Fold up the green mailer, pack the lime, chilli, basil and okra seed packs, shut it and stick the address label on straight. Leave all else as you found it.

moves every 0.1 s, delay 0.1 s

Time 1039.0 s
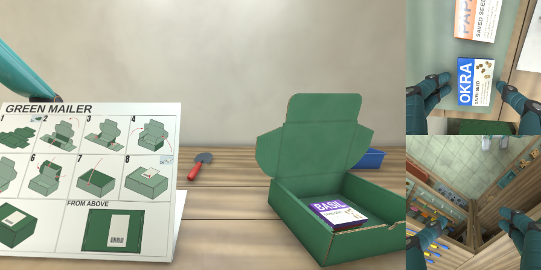C515 R590529215513599512431500573084t500448645i512549647m488549647e600452138 L378564363500600501504501400073t500546646i512456646m488456646e389454309 E546516

L499502499t500496499i500504500m500504500
Lt500489499i500512500m500512500
L499502499499500500500t500488500
Lt500488500i500512500m500512500
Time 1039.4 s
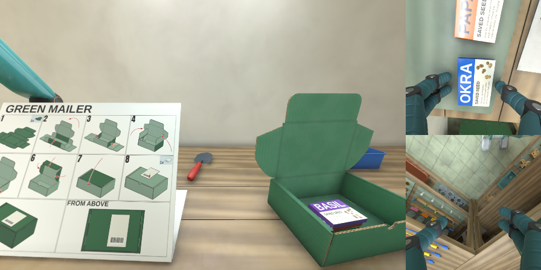C515 R590529215512599512431500573084t500448645i512549647m488549647e600452138 L378564363499600501504501400068t500543645i512457646m488457646e389454309 E546516

Lt500489500i500512500m500512500
Lt500499500i500508500m500502500
Lt500496499i500501500m500504499
Lt500491498i500505499m500508499
Lt500486497i500507499m500510498
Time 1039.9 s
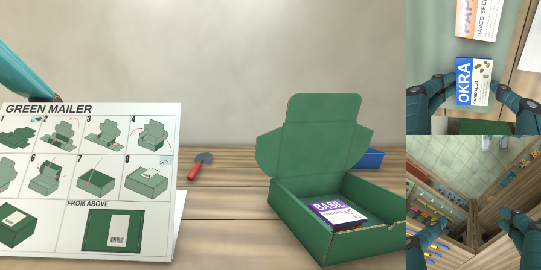C515 R590529215512599512431500573084t500448645i512549647m488549647e600452138 L378564363499600501504501400052t500535645i512465646m488465646e389454309 E546516

Li500508499
Lt500486497i500510499m500512498
Lm500513498
hold
L501498498
L502481498
L503460500
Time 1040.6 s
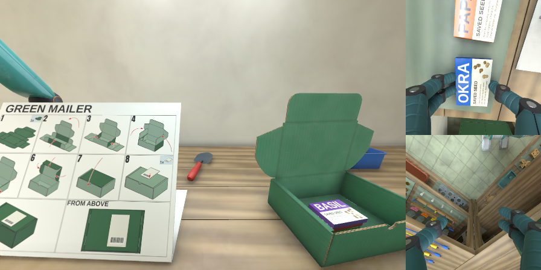C515 R590529215513599512431500573084t500448645i512549647m488549647e600452138 L378563362499600500504500400050t500533645i512465646m488466646e389454308 E546516

L504447501e485483473
L508445501
L518450503
L530456505
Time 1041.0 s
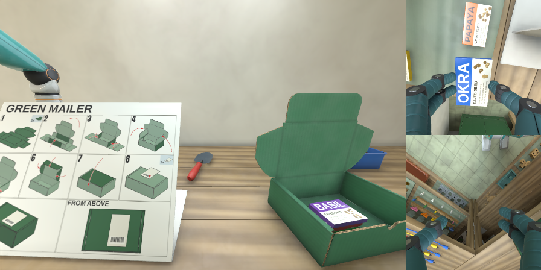C515 R590529215513599512431500573084t500448645i512549647m488549647e600452138 L381541363499600501505501400050t500533645i512465646m488466646e383447298 E546516

L540465505
L547472505499501500500
L551478506500505500500
L552481507500510500500
